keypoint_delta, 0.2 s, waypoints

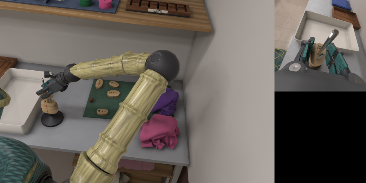R -414 842 890, -74 67 13, 17 0 99, 45. Base. Camera 1058, 5 67 74, 100 -8 0

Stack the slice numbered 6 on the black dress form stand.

R505533498492488507490488498 B500500500
